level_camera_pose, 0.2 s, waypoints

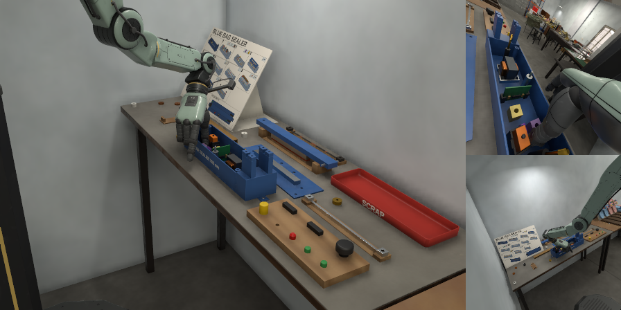R -93 635 1354, 5 99 -12, -28 -10 -95, 80, tips 20 -11 147, 19 123 149, 8 52 89, -14 48 80. Base. Camera 671, 1 43 90, 100 -2 0
R477659588505599488472490405080t500500500i500500500m500500500r500500500 B500500500

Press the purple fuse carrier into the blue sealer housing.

R477659588505599488471490405077t504502501i500502499m500500499
